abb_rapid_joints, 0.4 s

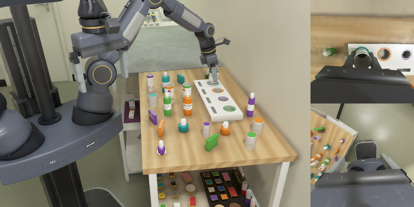R joints -48 30 1 74 -13 92 50, 373 56 310, 0 0 -100, 0 -100 0, 110. L joints 68 23 -12 82 11 44 -36, 197 721 63, 16 19 -97, 76 -65 0, 42. Torso joints 503. Base. Camera 925 -224 564, -69 54 -48, 64 76 -5
T_ROB_R: MoveAbsJ [-48.1,29.7,0.6,73.6,-13.3,92.0,50.0], vmax, fine, tool0;
T_ROB_R: g_MoveTo 110.0;
T_ROB_L: MoveAbsJ [68.0,23.0,-12.2,81.6,11.0,44.0,-35.6], vmax, fine, tool0;
T_ROB_L: g_MoveTo 42.3;
Set_torso [503.3];
Set_base [0.0,0.0,0.0];

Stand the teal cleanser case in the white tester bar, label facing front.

T_ROB_L: MoveAbsJ [67.9,23.1,-12.2,81.7,10.9,43.8,-35.5], vmax, fine, tool0;
T_ROB_L: g_MoveTo 55.3;
